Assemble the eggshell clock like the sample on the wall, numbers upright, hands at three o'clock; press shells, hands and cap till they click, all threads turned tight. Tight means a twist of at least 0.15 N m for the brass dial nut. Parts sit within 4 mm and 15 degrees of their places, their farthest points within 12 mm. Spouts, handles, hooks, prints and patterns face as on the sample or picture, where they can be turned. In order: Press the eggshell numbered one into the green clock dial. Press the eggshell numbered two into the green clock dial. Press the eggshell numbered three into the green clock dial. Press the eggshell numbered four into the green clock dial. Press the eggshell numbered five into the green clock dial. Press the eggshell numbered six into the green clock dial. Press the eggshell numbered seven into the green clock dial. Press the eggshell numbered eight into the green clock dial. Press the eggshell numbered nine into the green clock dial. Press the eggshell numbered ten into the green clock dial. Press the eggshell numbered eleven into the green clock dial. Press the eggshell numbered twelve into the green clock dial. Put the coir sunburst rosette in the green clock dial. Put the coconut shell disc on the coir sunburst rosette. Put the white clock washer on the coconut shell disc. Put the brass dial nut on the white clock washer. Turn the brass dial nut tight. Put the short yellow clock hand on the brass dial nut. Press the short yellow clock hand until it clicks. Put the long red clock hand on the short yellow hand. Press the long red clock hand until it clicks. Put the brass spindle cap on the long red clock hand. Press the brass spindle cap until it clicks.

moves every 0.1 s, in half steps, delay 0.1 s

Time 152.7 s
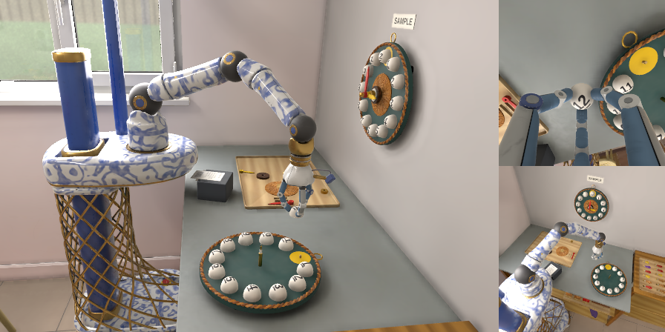C522 R538639498500600501421500438029t500476645i520512645m482510646e489548553

R503492406498514498500
R504494420500514498500
R502494442500514498500
R501496464498512498500
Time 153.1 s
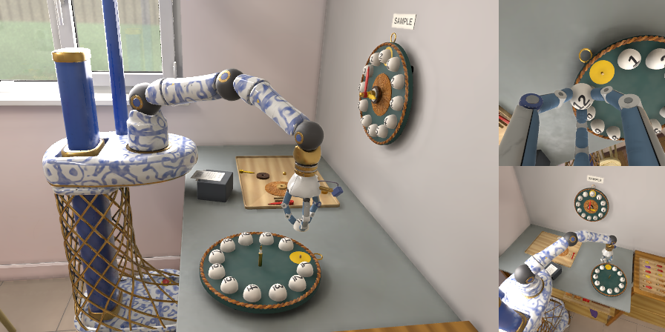C522 R538638478500600500415500447029t500476645i520512645m482510646e485559537

R502498484498508498500
hold
R502500500500500500500
hold
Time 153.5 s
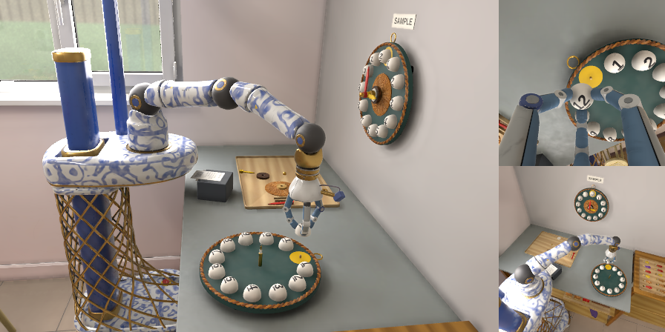C522 R538637475500600500413500451029t500476645i520512645m482510646e485561535

hold
hold
B500494500
B501486500
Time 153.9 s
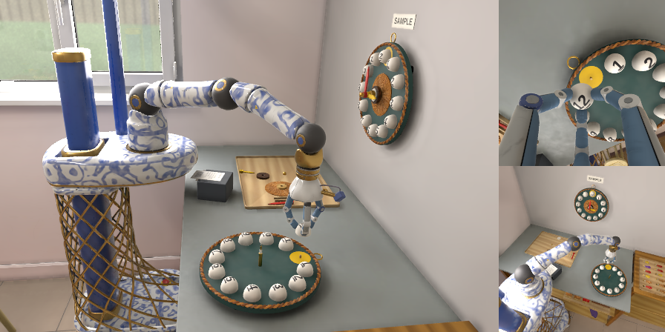C522 R538637475500600500413500451029t500476645i520512645m482510646e485561535

B501483500
R500500498 B501489500
hold
R498496504500500500500
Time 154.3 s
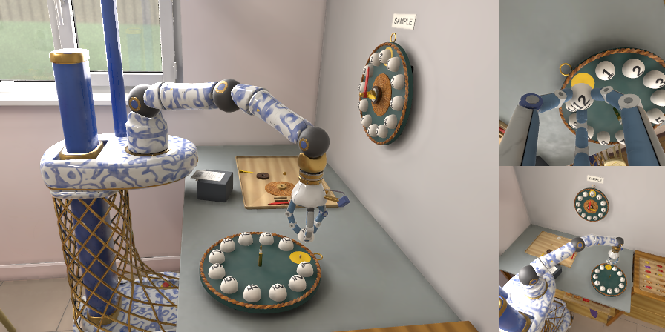C522 R539637469500600500413500451029t500476645i520512645m482510646e486561529

hold
hold
R500500500
hold
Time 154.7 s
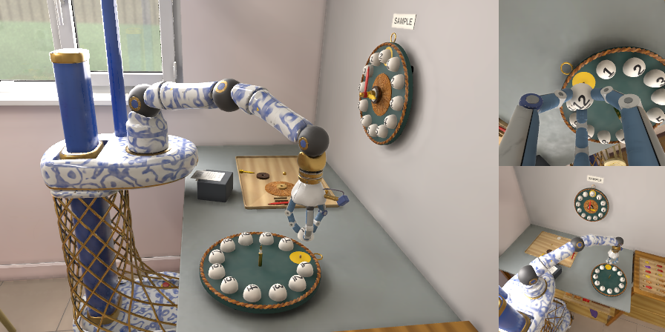C522 R539637469500600500413500451029t500476645i520512645m482510646e486561529

hold
R494516500
R490534500500498500500
R490548500
